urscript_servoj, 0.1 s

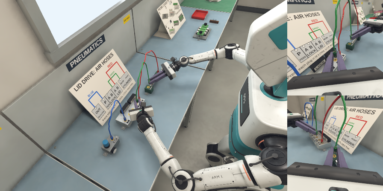R joints 46 61 -61 87 -48 19 -66, 641 -260 93, 72 60 -34, 64 -77 0, 14. L joints 57 21 -65 71 -93 26 -33, 663 -64 97, 50 -78 -37, -84 -54 0, 14. Torso joints 349. Base. Camera 343 557 932, 27 -61 -75, -94 -33 -7
servoj([0.8087, 1.0724, -1.0615, 1.5114, -0.8439, 0.3337, -1.1439]) # right
rq_move(228) # right
servoj([1.0008, 0.3588, -1.1352, 1.2434, -1.6150, 0.4496, -0.5706]) # left
rq_move(228) # left
set_torso([0.349])
set_base([0.000, 0.000, 0.0000])

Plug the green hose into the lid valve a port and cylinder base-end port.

servoj([0.8010, 1.0389, -1.0521, 1.4725, -0.8454, 0.3399, -1.1655]) # right
rq_move(255) # right
servoj([0.9833, 0.2962, -1.1118, 1.1470, -1.5591, 0.4310, -0.6734]) # left
rq_move(255) # left
set_base([0.000, 0.000, -0.0001])
